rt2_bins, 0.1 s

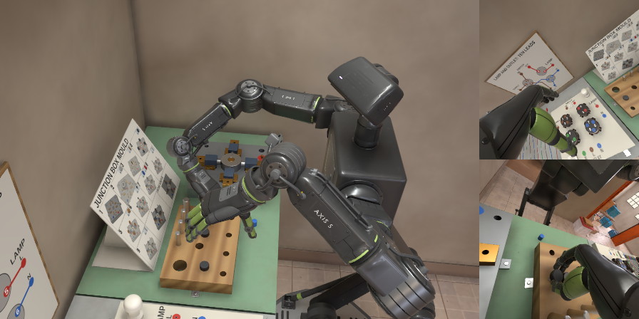R 449 -63 88, 0 0 -100, -87 49 0, 21, tips 15 30 124, 24 65 125, 6 66 125, -9 41 57, -21 41 52. L 352 390 471, 0 0 -100, -100 0 0, 96, tips 15 12 123, 21 -106 124, 4 -106 125, -13 -107 122, -28 -104 102. Base. Camera 278 1019 1173, 6 -77 -63, -99 -10 3

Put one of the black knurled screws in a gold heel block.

0 129 128 135 128 128 128 241 128 130 127 128 128 128 128 128 128 128 128 128 128 128 128 128 128 128 128 128 128 0 128 128 128 128 128 128 128 128 128 128 128 128 128 128 128 128 128 128
